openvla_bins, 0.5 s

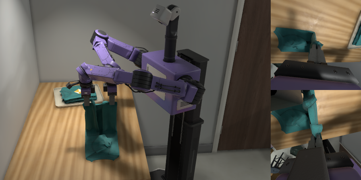R -130 66 1725, -4 83 55, -11 -55 83, 7. L -265 71 1707, -5 79 60, -10 -61 79, 4. Base. Camera 1069, 3 -89 -46

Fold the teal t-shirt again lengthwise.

136 184 84 146 129 129 11 137 185 83 154 127 131 4 128 128 128
